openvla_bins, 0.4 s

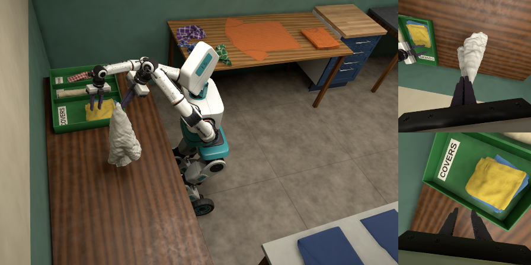R -646 -155 1959, -29 76 58, 73 -22 65, 40. L -369 -136 1529, -59 62 52, 53 78 -34, 2. Base. Camera 1606, 12 -66 -74

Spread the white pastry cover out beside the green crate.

128 126 130 126 129 130 79 114 109 142 126 137 139 2 128 128 140
